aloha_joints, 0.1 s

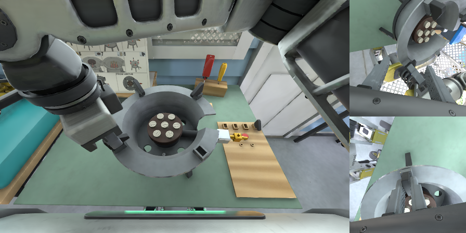R joints 108 -12 -84 100 108 -89 -18, 230 131 271, 0 0 -100, 76 65 0, 11. L joints 105 68 -89 101 141 -96 35, 349 225 333, -33 -59 -74, 0 -78 63, 62. Torso joints 419. Base. Head 0 52. Camera 115 0 497, 62 0 -79, 0 -100 0
[1.825, 1.183, -1.550, 1.767, 2.465, -1.680, 0.618, 0.57, 1.890, -0.203, -1.461, 1.743, 1.889, -1.559, -0.312, 0.10, 0.419, 0.000, 0.000, 0.000, 0.000, 0.908]

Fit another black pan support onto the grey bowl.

[1.825, 1.183, -1.550, 1.767, 2.464, -1.680, 0.618, 0.57, 1.890, -0.203, -1.461, 1.743, 1.889, -1.559, -0.312, 0.23, 0.419, 0.000, 0.000, 0.000, 0.002, 0.906]
